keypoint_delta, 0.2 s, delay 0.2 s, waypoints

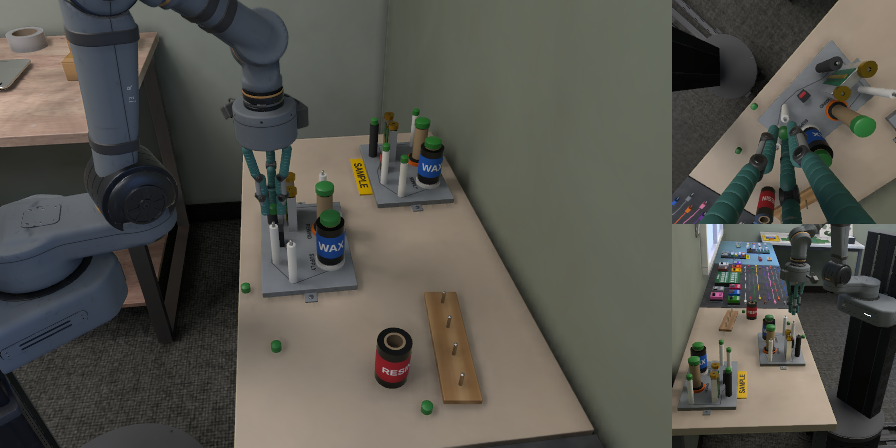R -111 560 758, 0 100 -1, -4 1 100, 16. Base. Camera 718, 0 62 78, 100 0 0

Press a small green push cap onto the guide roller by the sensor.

R496520505500500511500499495 B500500500
